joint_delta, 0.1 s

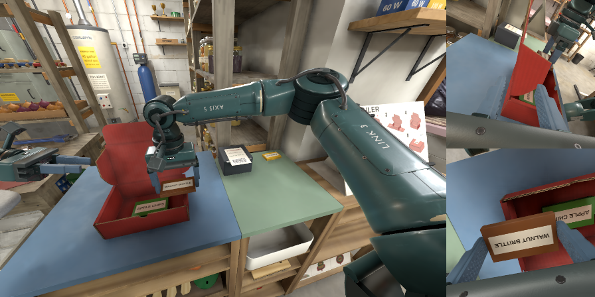R joints 113 15 -105 90 -67 82 -104, 446 -15 102, -1 1 -100, 10 100 1, 94. L joints 88 47 -90 53 -15 88 -81, 559 230 154, -8 -96 -26, -98 4 18, 41. Torso joints 253. Base. Camera 114 -30 405, 81 -29 -51, -34 -94 0

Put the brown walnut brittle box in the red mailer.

R485408500399508498491498 L499500500499500500499500 T501 B500500500
